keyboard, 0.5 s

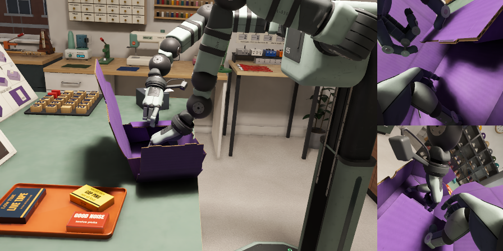R -87 353 898, -7 99 -14, -6 -14 -99, 26, tips 14 13 91, 13 66 91, 5 37 62, -8 34 56. L -57 431 836, -1 100 1, 100 1 1, 61, tips 13 12 102, 13 -86 105, 5 -37 63, -8 -34 56. Base. Camera 442, 2 36 93, 100 -5 0

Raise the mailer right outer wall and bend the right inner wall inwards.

R> a17 r49 w65 k11 j1 z3 thumb 1 1 -2 L> x15
